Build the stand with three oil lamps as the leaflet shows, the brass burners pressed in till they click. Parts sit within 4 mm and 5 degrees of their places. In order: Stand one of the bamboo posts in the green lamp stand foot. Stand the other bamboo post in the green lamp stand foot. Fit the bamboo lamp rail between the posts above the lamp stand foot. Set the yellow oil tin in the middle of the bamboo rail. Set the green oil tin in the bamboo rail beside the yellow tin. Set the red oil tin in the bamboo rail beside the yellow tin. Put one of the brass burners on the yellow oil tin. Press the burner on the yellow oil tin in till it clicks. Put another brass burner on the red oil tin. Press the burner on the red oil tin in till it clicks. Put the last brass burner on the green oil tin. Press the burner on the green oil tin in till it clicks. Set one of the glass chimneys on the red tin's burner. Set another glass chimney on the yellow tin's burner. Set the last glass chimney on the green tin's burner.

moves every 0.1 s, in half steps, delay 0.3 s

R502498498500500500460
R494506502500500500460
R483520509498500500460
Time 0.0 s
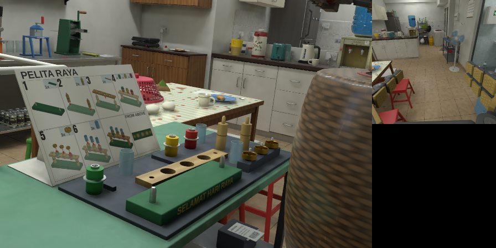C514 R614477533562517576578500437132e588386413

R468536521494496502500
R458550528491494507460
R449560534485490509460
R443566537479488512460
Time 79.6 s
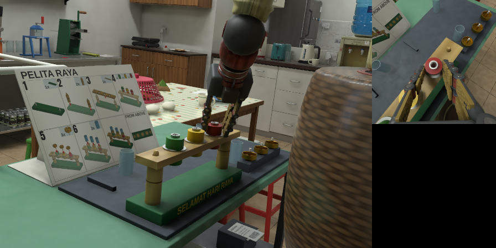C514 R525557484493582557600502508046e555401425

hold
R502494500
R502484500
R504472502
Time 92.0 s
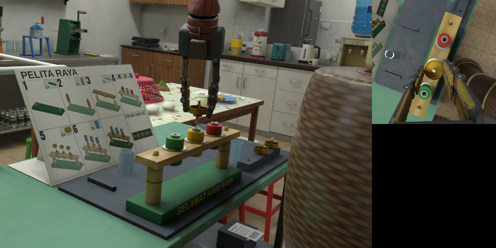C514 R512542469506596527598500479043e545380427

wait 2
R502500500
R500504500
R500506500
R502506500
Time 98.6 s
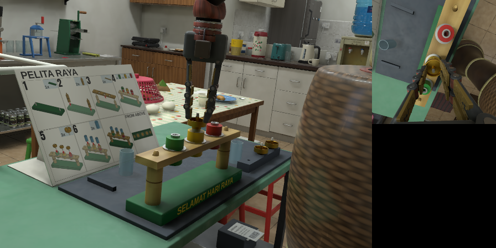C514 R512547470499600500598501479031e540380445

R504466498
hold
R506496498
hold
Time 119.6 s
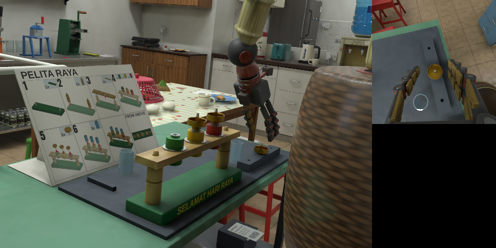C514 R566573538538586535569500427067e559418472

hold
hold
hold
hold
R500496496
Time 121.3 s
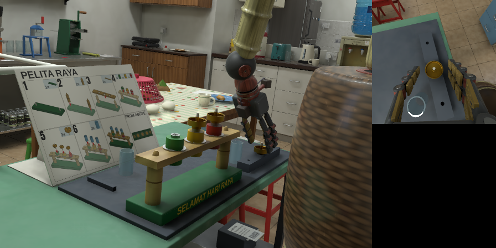C514 R566583538538585536569500427067e558427474

hold
hold
R502498498500500500460
R502498498500500500460
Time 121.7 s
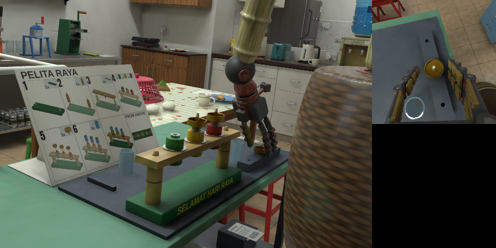C514 R566584538538585536569500427067e557428475

R500496498502500500460
hold
R500496496500500500460
R502498496500500500460
R502498498500500500460
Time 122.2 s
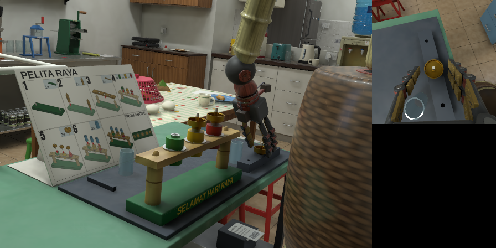C514 R566584538538585536569500427059e557428474

R502496498500500500490
R502496498500500500490
R500496496500500500490
R500494496
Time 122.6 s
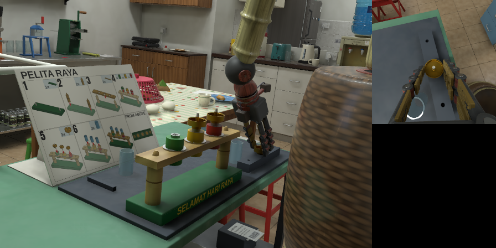C514 R566584538538585536569500427043e558428475

R500484498
R500468498
R502454498
R502446496
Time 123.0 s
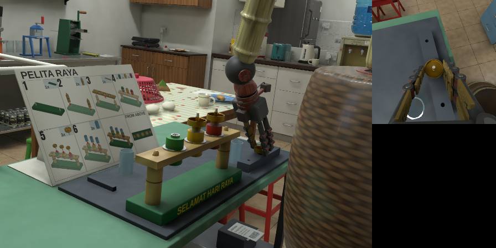C514 R566584538538585536569500427043e558428474

R499434494
R493420491
R486406479500498498500
R479400468500496498500
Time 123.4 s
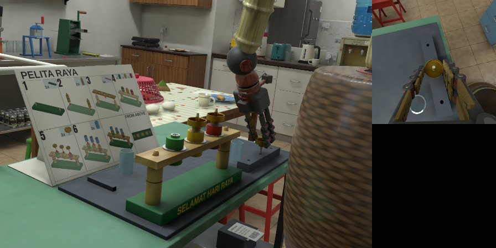C514 R566574538538585536569500428043e559418471

R470404452500492500500
R459412443500486500500
R452424434498478498500
R448434426498474498500
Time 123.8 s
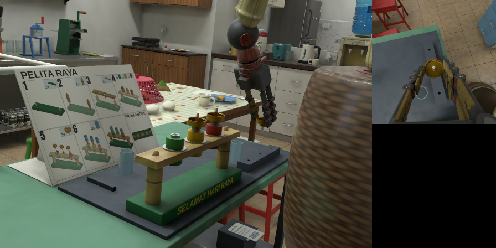C514 R563555533537585538571501429043e559401461

R443444421498474500500
R441452417500474500500
R439460415498474500500
R436466413498472500500
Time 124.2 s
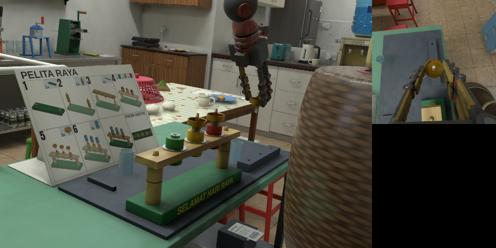C514 R552540519531585543581500442043e559388445

R434470413498472500500
R436474413498474500500
R436478413498474500500
R436480411498472502500
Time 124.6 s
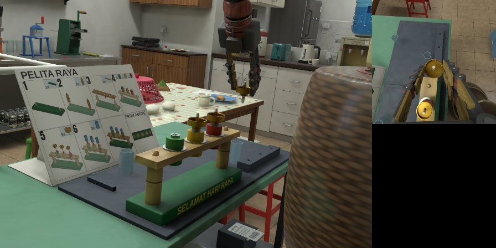C514 R539532501522585548591500459043e558380430

R436480411498472502500
R436480411498472500500e498486452
R436484411498472500500e494490456
R436490411498474500500e489496463
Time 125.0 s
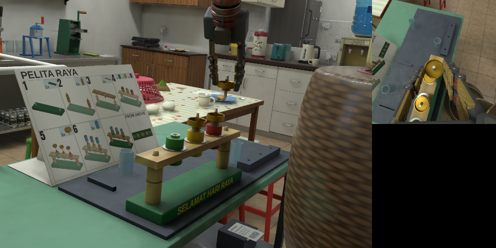C514 R525527483512585552597500477043e558376417

R436502413498476500500e477502466
R439518417496480500500e464512473
R450536432496488502500
R464550451498494502500
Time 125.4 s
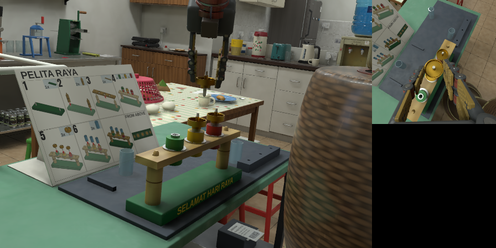C514 R511524464503584554600499496043e556375408

R480556472
R493552485
R499536494
R504522498
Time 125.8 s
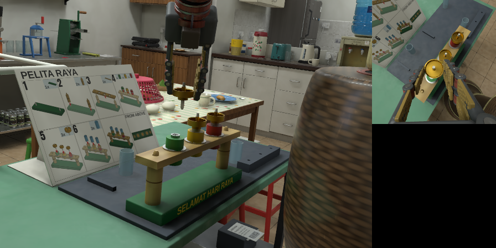C514 R501531452499585553600499503043e549379405

R504510500
R504504500
R502500500
hold
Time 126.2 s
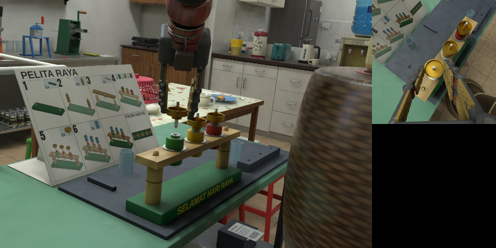C514 R500541450498585553600500504043e543386406

hold
hold
hold
hold
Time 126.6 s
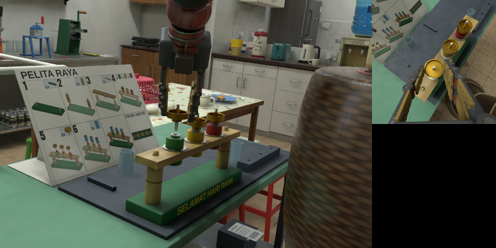C514 R500541450498585552600500504043e543386406

R506498503
hold
hold
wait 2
R500500502
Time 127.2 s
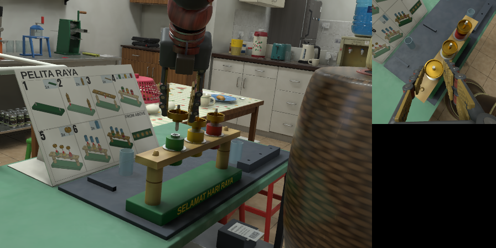C514 R500541450498585552600500504043e543386406

R500504502
R502508500
R504508500
R504508500
R504508500
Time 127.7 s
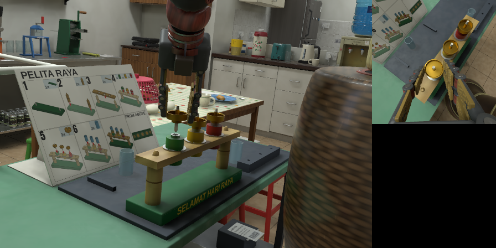C514 R500543450498585553600500504043e542387406

R504508500
R502508500
R502508500
R502508500
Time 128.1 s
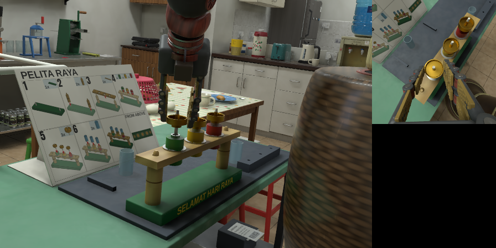C514 R500545450498585553600500504043e541389406

R504506500
R504508502
R504508502
R502506500
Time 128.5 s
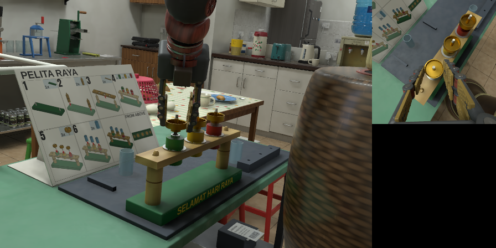C514 R500547450498585553600500504043e540391406

R504502500
R504498502
hold
hold
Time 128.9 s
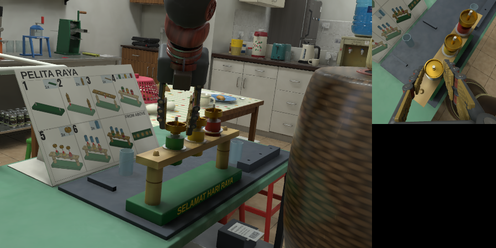C514 R500549450498585553600500504043e539392407

hold
hold
hold
R504496500500500500510
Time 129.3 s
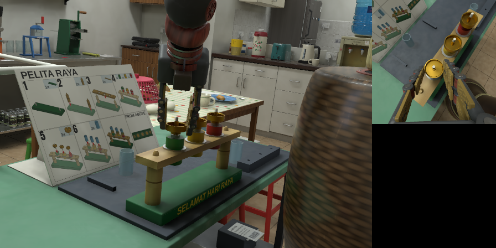C514 R500549451498585552600500504043e539392407

hold
hold
hold
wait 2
R502496500496500500500
